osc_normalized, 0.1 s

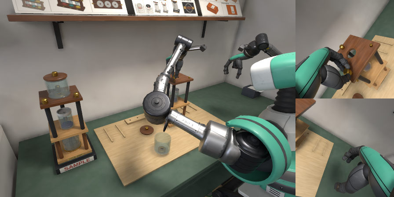R 435 -249 350, 0 0 -100, 98 -17 0, 64, tips 15 7 125, 24 86 125, 7 87 125, -10 40 66, -22 39 59. L 564 70 358, 5 -3 -100, -90 43 -6, 10, tips 14 -35 123, 24 -60 125, 6 -61 125, -10 -42 56, -22 -42 51. Base. Camera -78 665 660, 74 -48 -46, -54 -84 2

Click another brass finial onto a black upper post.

[0.000, 0.000, 0.000, 0.000, 0.000, 0.000, -0.33, 0.000, 0.000, 0.000, 0.000, 0.000, 0.000, 0.000, 0.000, 0.000, 0.000, 0.000, 0.000, 0.000, 0.000, 0.000, 0.004, -0.001, -0.014, 0.000, 0.000, 0.000, 1.00, 0.000, 0.000, 0.000, 0.000, 0.000, 0.000, 0.000, 0.000, 0.000, 0.000, 0.000, 0.000, 0.000, 0.000, 0.000, 0.000, 0.000, 0.000]
